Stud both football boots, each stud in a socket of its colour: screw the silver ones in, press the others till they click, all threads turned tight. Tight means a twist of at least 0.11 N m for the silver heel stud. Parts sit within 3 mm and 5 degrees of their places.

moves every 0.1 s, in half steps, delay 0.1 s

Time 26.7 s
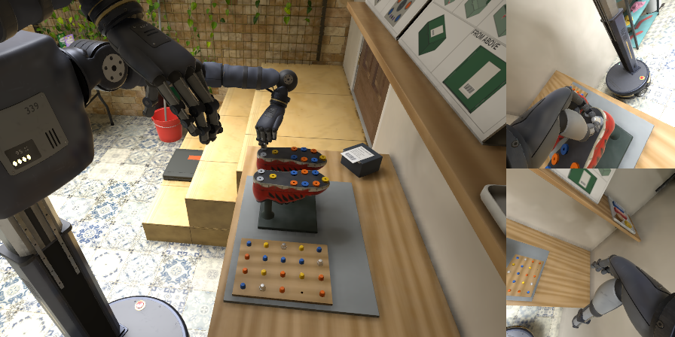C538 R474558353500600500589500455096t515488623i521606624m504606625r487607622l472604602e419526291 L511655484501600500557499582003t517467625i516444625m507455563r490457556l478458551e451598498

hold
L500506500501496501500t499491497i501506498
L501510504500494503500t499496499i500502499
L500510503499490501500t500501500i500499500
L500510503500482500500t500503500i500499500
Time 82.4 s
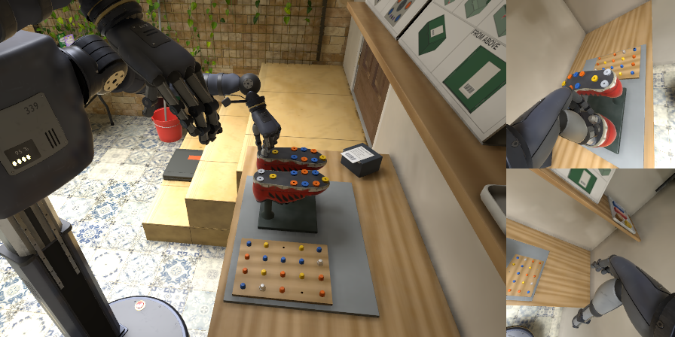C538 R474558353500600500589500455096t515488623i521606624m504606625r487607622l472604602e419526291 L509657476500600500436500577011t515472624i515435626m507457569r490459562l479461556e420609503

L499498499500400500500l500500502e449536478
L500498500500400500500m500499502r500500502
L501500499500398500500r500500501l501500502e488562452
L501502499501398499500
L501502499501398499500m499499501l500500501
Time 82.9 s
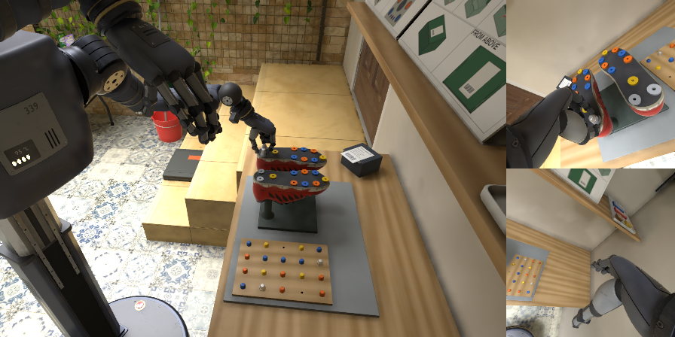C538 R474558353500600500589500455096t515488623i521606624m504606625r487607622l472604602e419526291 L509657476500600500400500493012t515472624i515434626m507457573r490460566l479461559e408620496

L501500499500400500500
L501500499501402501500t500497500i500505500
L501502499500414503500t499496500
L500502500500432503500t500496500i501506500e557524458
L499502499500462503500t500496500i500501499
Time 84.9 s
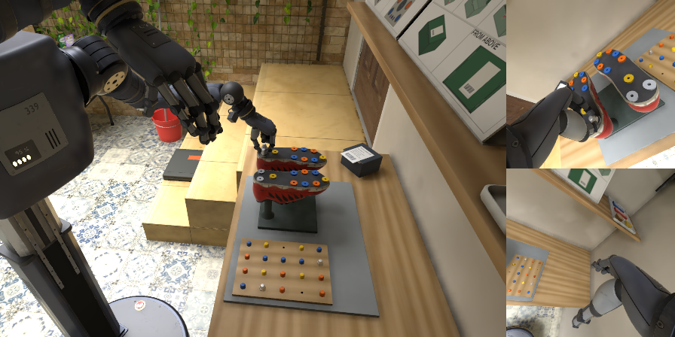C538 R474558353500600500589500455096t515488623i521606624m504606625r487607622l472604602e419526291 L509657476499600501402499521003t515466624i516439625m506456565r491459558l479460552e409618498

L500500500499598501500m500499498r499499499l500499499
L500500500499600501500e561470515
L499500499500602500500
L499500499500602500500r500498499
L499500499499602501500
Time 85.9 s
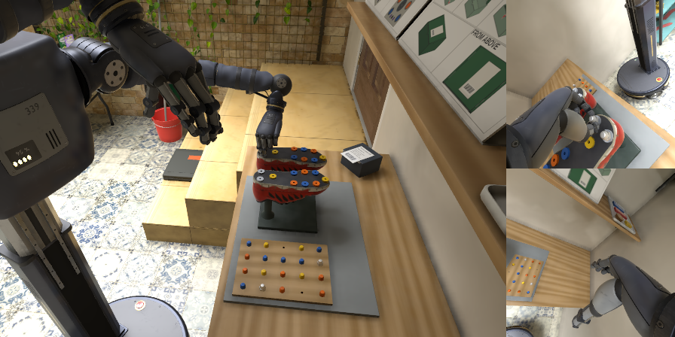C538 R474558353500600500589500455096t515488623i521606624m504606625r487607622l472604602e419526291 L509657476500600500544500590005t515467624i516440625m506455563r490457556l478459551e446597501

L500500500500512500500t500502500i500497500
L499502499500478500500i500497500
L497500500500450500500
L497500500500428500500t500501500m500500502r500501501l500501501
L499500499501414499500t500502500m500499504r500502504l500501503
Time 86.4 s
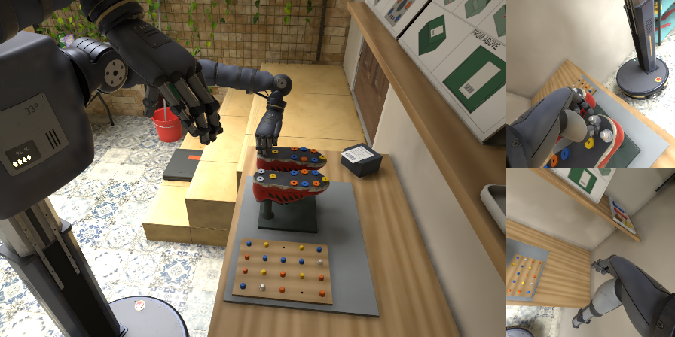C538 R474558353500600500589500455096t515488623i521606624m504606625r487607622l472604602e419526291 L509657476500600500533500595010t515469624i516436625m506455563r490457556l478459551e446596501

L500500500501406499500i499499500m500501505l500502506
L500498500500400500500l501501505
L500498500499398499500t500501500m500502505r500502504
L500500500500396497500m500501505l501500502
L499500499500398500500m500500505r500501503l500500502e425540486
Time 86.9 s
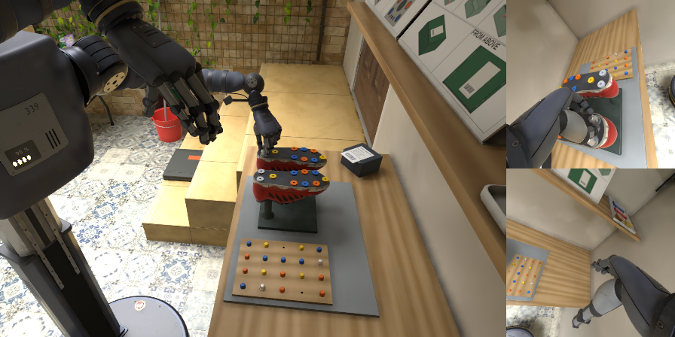C538 R474558353500600500589500455096t515488623i521606624m504606625r487607622l472604602e419526291 L509657476500600501445499583011t515471624i515434625m506457570r490460562l479461557e423603506

L499498499500402500500m500500502r500500502e439572460
L501500499500400500500m500500502r500500502l500500502e454580450
L501500499500398500500
L501500499501398499500r500499501
L501502499501398499500r500499501e517570436
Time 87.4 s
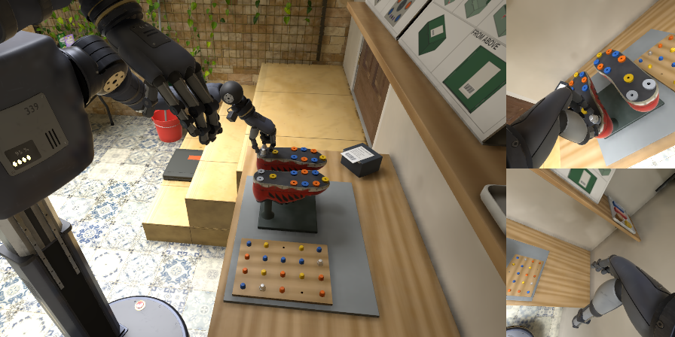C538 R474558353500600500589500455096t515488623i521606624m504606625r487607622l472604602e419526291 L509657476500600500400500503011t515472624i515434625m506457574r490460565l479461560e408619497

L501502499500396500500
L501502496501396501500
L501500496501404501500t500496500i500505500
L501500499500420503500
L499502499500444503500i500505500e550516465
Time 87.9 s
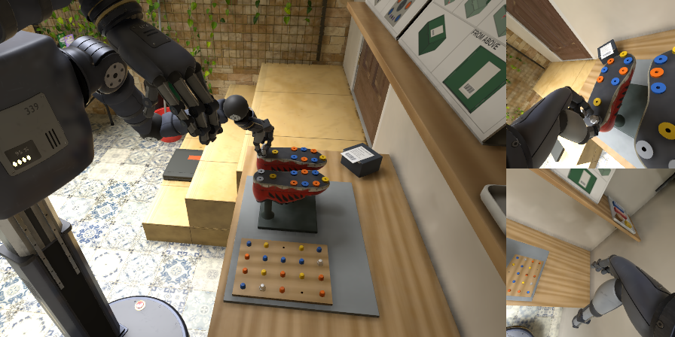C538 R474558353500600500589500455096t515488623i521606624m504606625r487607622l472604602e419526291 L509657476501600500437501422008t515470624i515436625m506457574r490460566l479461560e418636478

L499502499500472503500t500497500i501505500
Lt500497500i500501500
Lt500501500i500502499
Lt501496499i501506498m500500499r500500499l500500499
L501500499501504501500t501492498i502510497m500500497r500500497l500500497
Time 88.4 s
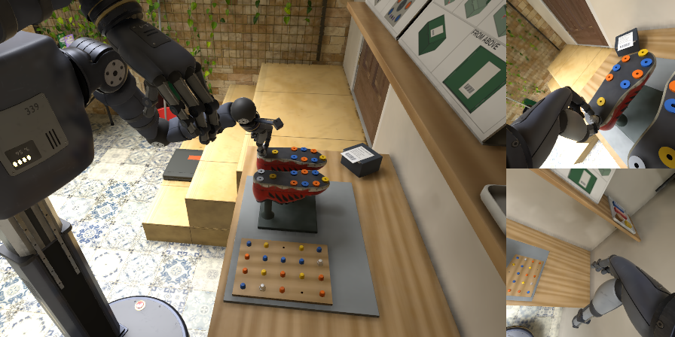C538 R474558353500600500589500455096t515488623i521606624m504606625r487607622l472604602e419526291 L509657476500600500453500412005t515468624i515439625m506457574r490460566l479461560e425638474

L501500499500508500500t501489497i502512497l501500497
L499500499500520500500m500500497r500500497
L499500499500542500500m500500497r500500497l501499498
L499500499500566500500i502511496m500500497l501500498
L500500500500586500500i502512496m500500497r500500497l500500498
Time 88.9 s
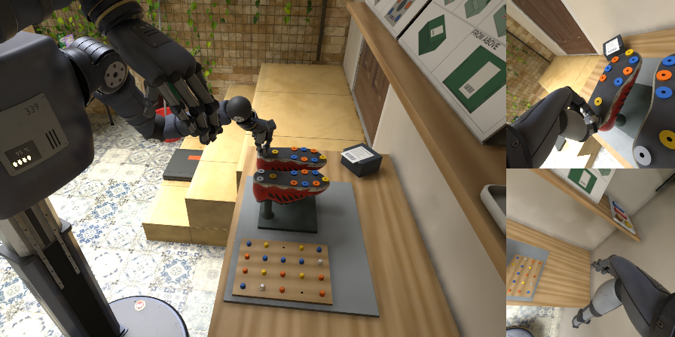C538 R474558353500600500589500455096t515488623i521606624m504606625r487607622l472604602e419526291 L509657476500600501434500425003t515466624i516440626m507456570r490460561l479460556e421637477

L499500499500598500500m500500497l500500498e440444570
L499500499499602501500m500500497r500499497l500500498
L499502499499604501500
L499500499497604500500m500500497l500499498
L497500500497602500500r499499498e512434548
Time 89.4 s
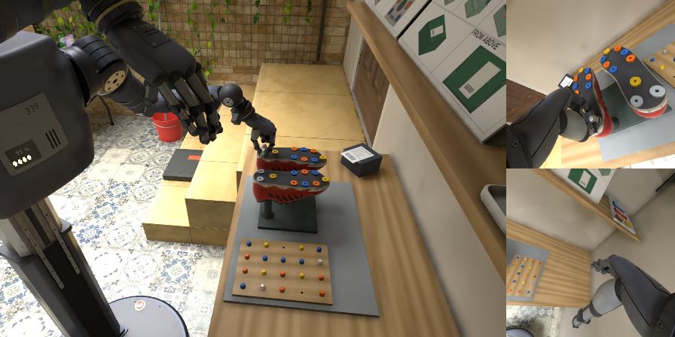C538 R474558353500600500589500455096t515488623i521606624m504606625r487607622l472604602e419526291 L509657476499600501400499509003t515466624i516440626m507456565r491459558l479460553e409621495

L497500500500600500500
L499500499500600500500m500499499r499499499l500499499
L499502499499602501500
L497500500499602501500
L497500500499604501500
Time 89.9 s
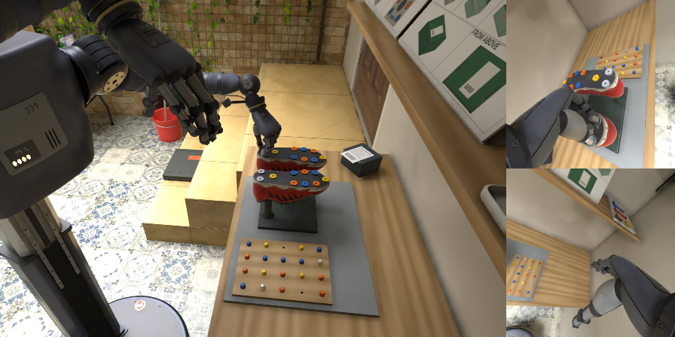C538 R474558353500600500589500455096t515488623i521606624m504606625r487607622l472604602e419526291 L510657476500600501449499586004t515466624i516440626m507455563r490458556l478459551e420607504

L499502499500604500500
L499500499500604500500
L497500500500596500500t502494498i501506498
L499500501500582500500t500498500i500501500
L499500501500558500500t500501500i500498500
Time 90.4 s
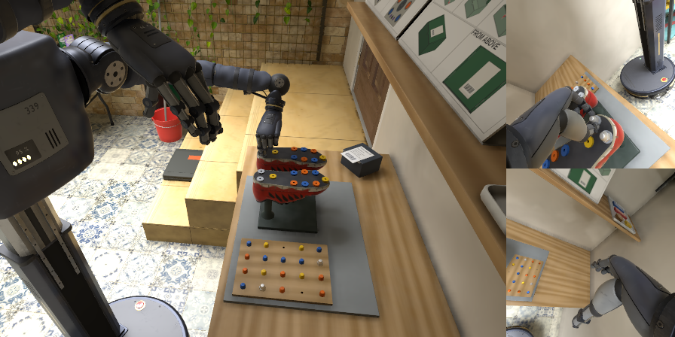C538 R474558353500600500589500455096t515488623i521606624m504606625r487607622l472604602e419526291 L510657475501600500539500592005t515467624i516440626m507455563r490458556l478458551e444597502

Lt500502500i500497500
L497500500501492501500t500503500i500497500
L497500500500458500500t499504500i499497500
L500500500500432500500t500502500i500497500m500500502r500501502l500501501
L499500499500416500500t500501500i499498500m500500504r500501504l500501503
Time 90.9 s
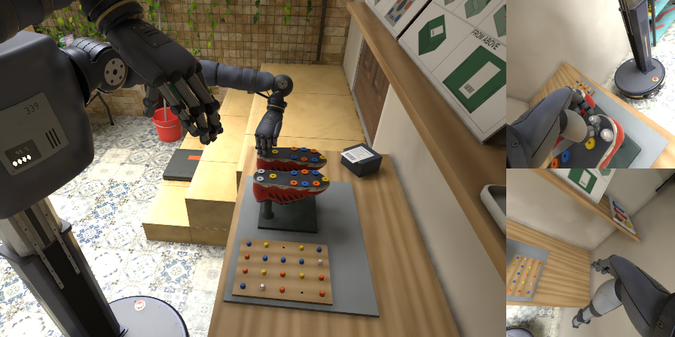C538 R474558353500600500589500455096t515488623i521606624m504606625r487607622l472604602e419526291 L509657476500600501537499593011t515471624i515436626m507455563r490458556l478459551e447596501

L499500499500406500500m500501504l501503504
L499500501501398499500m500501507r500501506l501501505
L500498500501394499500m500500505
L500498500500394497500m499499504r500500504l500500503
L500498500499396499500m499500502r500500502e419550483
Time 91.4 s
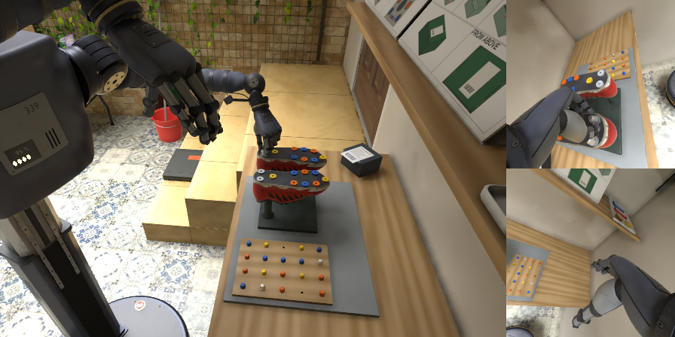C538 R474558353500600500589500455096t515488623i521606624m504606625r487607622l472604602e419526291 L509657476500600501448499585012t515472624i515434626m507456571r490460564l478461557e424603506

L499500499499396499500m500500502r500500502l500500502e434582456
L501500496500396500500m500500502e452584446
L503500497500396500500m500500502l501500501
L501500499501394499500e498568442
L501502499500394500500
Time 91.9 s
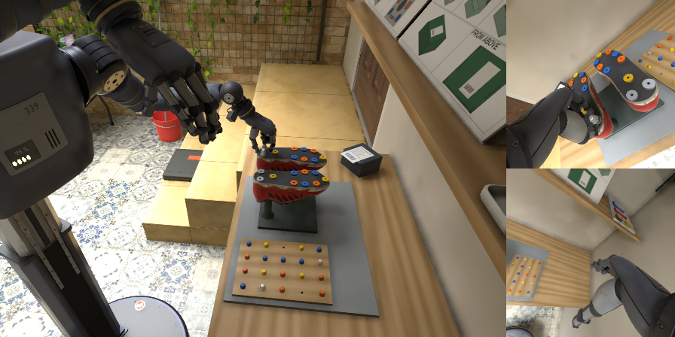C538 R474558353500600500589500455096t515488623i521606624m504606625r487607622l472604602e419526291 L509657476500600500400500504012t515472624i515434626m506456574r490460566l479461560e408620496

L503500497500392500500
L501502496501392501500
L500502497501396501500t501496500i501506500
L500502497500410503500i501507500
L500500497500430503500t500496500i501507499
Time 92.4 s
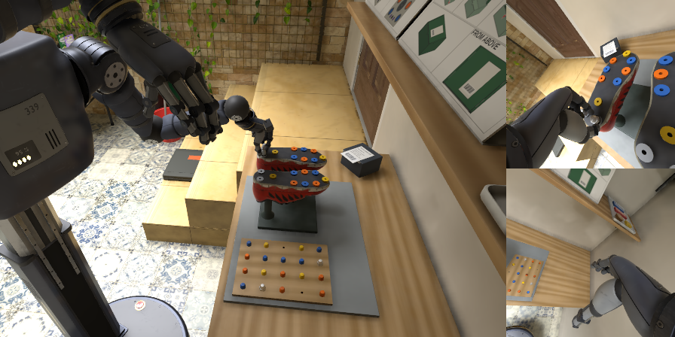C538 R474558353500600500589500455096t515488623i521606624m504606625r487607622l472604602e419526291 L509657476502600500442501419008t515470624i515437626m506457574r490460566l479461560e419637477

L500500497500460503500t500496500i501507499
Lt500500499i500503499
Lt501496499i501507498m500500499r500500499l500500499
Lt501491497i501511496m500500497r500500497l500500497
Lt502489497i502513496l501500497
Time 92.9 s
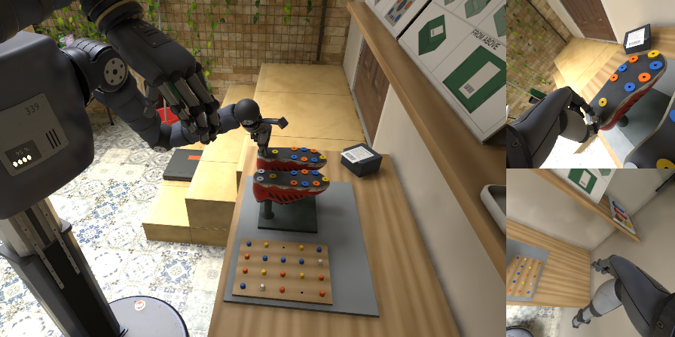C538 R474558353500600500589500455096t515488623i521606624m504606625r487607622l472604602e419526291 L509657476501600500464500407005t515468624i516441626m506456574r490460565l479461559e427640469

L500500497501504501500m500500497r500500497
L500500497501512501500t501490497m500500497r500500497l501499498
L499500499500534500500m500500497l501500498e471488530
L499500499500558500500m500500497r500500497l500500498
L499500499499582501500m500500497l500500498
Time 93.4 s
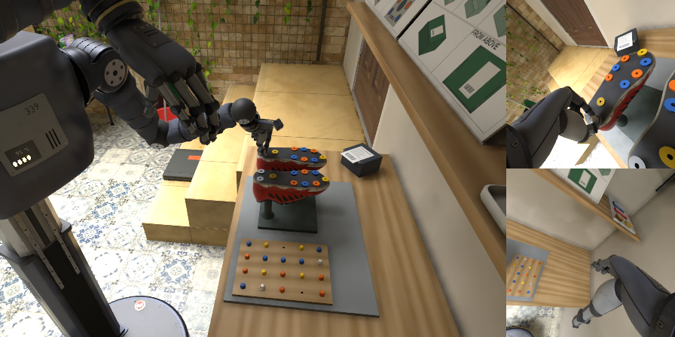C538 R474558353500600500589500455096t515488623i521606624m504606625r487607622l472604602e419526291 L509657476500600501447501415004t515467624i516441626m506456569r490460561l479461555e425639472

L499500499499600501500m500500497r500499497l500500498
L499500499500606500500
L497500497499608499500m500500497r500499498l500499498
L497502497497608500500
L499502499499608501500
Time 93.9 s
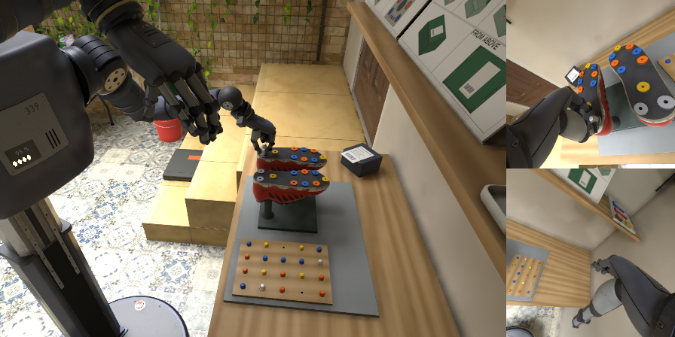C538 R474558353500600500589500455096t515488623i521606624m504606625r487607622l472604602e419526291 L509657476500600501400500493003t515466624i516440626m506456565r490459557l479460552e410627490

L497500500499606501500t502491498m500499498r500499499l500499499
L497500500497604500500e537448536
L497502500497604500500
L497502500500606500500r499498499l500499500
L497502500500608500500
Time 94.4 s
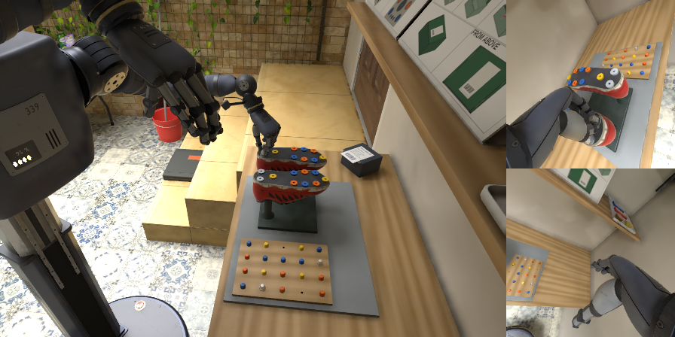C538 R474558353500600500589500455096t515488623i521606624m504606625r487607622l472604602e419526291 L510657476500600501439499579004t515467624i516441626m507455562r490458556l478459551e417610503

L499502499499608501500
L499502499499606501500
L497500500501602501500t501491497i501510496
L499500501501588501500t500496499i500504499
L499500501500572500500t499500500i500499500
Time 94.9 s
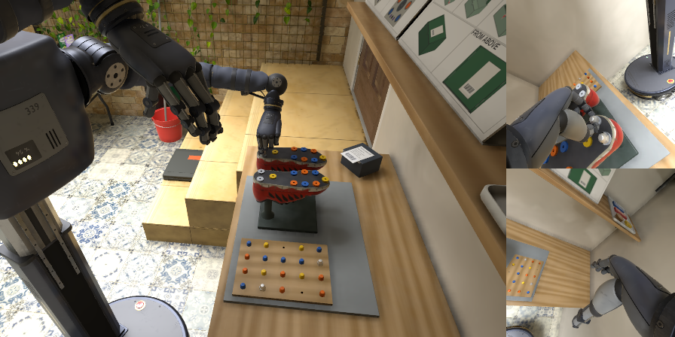C538 R474558353500600500589500455096t515488623i521606624m504606625r487607622l472604602e419526291 L509657475500600501532499595005t515468624i516441626m507455562r489457556l478458551e442599502

L499500501500544500500t500502500i500498500
L499500501500510500500t500503500i500497500
L499500501500474500500t500504500i500497500
L499500501500448500500i499495500m500501504r500502504l501502502
L499500499500426500500t500501500r500501503l500501502
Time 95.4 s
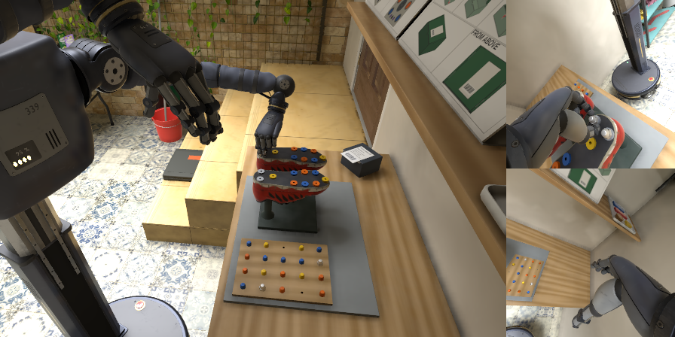C538 R474558353500600500589500455096t515488623i521606624m504606625r487607622l472604602e419526291 L509657476500600501544500590011t515472624i516437626m507455562r490457556l478458551e448598500

L500500497500408500500m500501507r500502506l500501504
L499500499501402499500m500500504r500501504l500501503
L499498501501400499500r500500504l501502504
L499498501500400497500i500501499m500500502r500500502l501501503
L500500500499400499500r500500502l501500504
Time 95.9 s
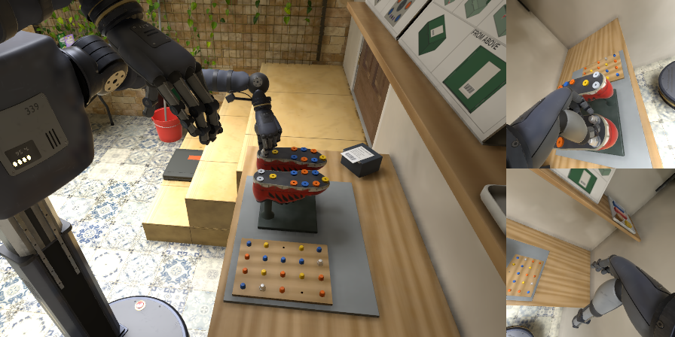C538 R474558353500600500589500455096t515488623i521606624m504606625r487607622l472604602e419526291 L509657476500600501459499591013t515472624i515433626m507456569r490459563l478461557e427603505

L501500499500402500500m500500502r500500502l501500502
L500498497500406500500m500500502r500500502e443542478
L500500497499404499500m500500502r500501501e457566458
L501500499500400500500m499500502r500501501
L501500499501400499500m499500502e496568446
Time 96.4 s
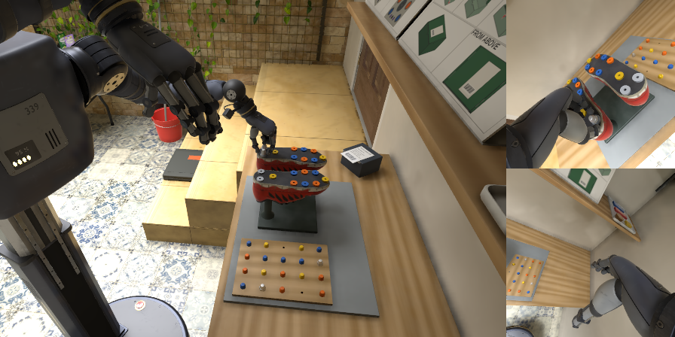C538 R474558353500600500589500455096t515488623i521606624m504606625r487607622l472604602e419526291 L509657476500600500403500523012t515472624i515434625m507457572r490459566l479461559e409615500

L500502500501400499500
L500502500500400500500
L501500499501400501500t500498500
L501500499501412501500t500495500i500504500
L501502499501428501500
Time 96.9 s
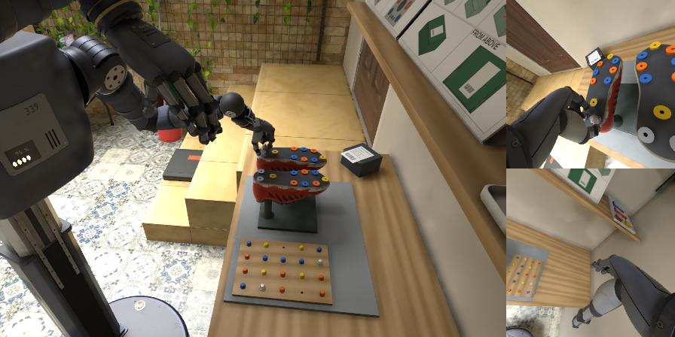C538 R474558353500600500589500455096t515488623i521606624m504606625r487607622l472604602e419526291 L509657475501600500423501436011t515471624i515434625m506457574r490460566l479461559e414632484

L500502500500454503500t500495500i500504500
L500500500500482503500t500496500i500504500
Lt500498500i501504500
Li500501500
Lt500494498i500504498m500500499r500500499
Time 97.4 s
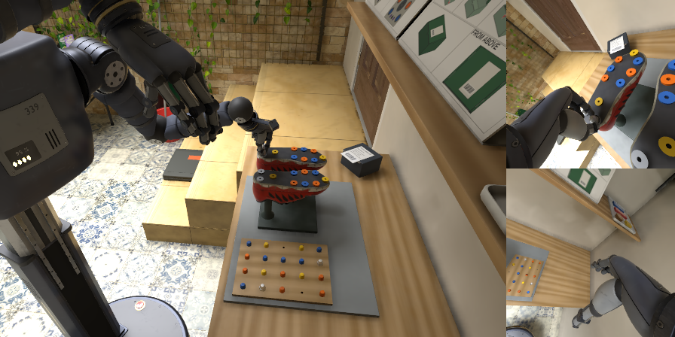C538 R474558353500600500589500455096t515488623i521606624m504606625r487607622l472604602e419526291 L509657476500600500444500417005t515467625i516439626m506457574r490460566l479461559e422637476

L499502499500504500500t500489497i501509497m500500497r500500497l500500498
L499500501500508500500t501488496i502510497
L499500501500526500500m500500497r500500497l501500497e481486523
L499500501500546500500i502511497m500500497r500500497
L499500501500570500500m500500497l501499498
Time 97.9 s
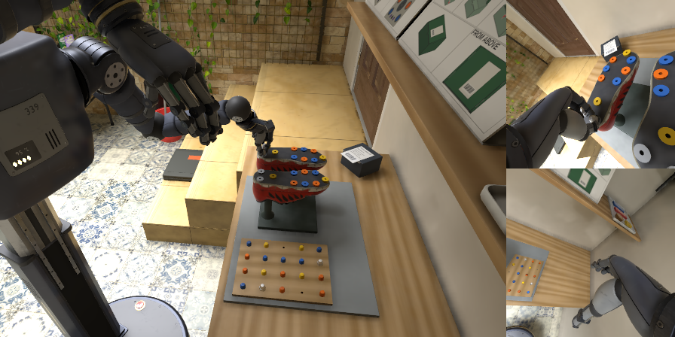C538 R474558352500600500589500455096t515488623i521606624m504606625r487607622l472604602e419526291 L509657475500600500433500426003t516465624i516439625m506456570r490460563l479461556e420636479

L499500501500588500500m500500497r500500497l500500498
L500500500500598500500
L500502500499600501500t500489497m500500497r500499497l500500498
L500500500499600501500
L500500500500600500500m500500497r500499498l500499498
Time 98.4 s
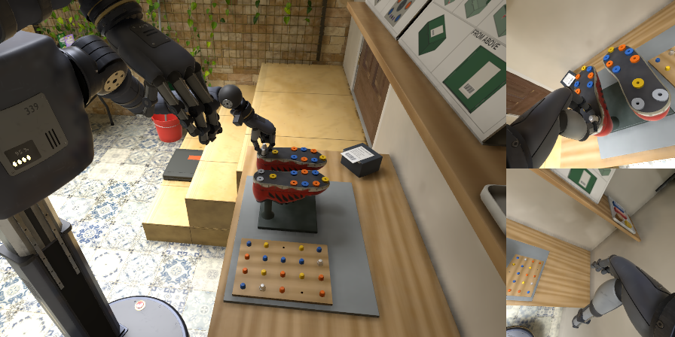C538 R474558353500600500589500455096t515488623i521606624m504606625r487607622l472604602e419526291 L509657476499600501400499502003t515465624i516439625m506456566r490460559l479460553e409622494

L500502500499598499500
L500502500497596500500e541458526
L500500500499598501500m500499499r500499499l500499499
L500500500500600500500
L499502499500600500500
